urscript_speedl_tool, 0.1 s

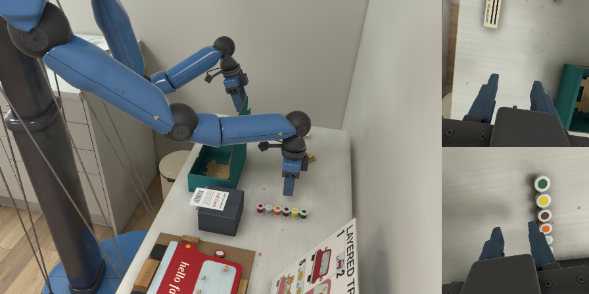R 204 787 884, 0 100 0, -19 0 -98, 37. L 76 710 1249, 30 95 -8, -26 0 -97, 48. Base. Camera 853, 0 59 81, 100 0 0

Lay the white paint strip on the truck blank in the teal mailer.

speedl(in_tool([0.035, 0.114, 0.002, 0.00, 0.00, 0.00]), a=5) # right
rq_move(154) # right
speedl(in_tool([0.000, 0.002, 0.003, 0.00, 0.00, 0.00]), a=5) # left
rq_move(125) # left
set_base([0.000, 0.000, 0.00])
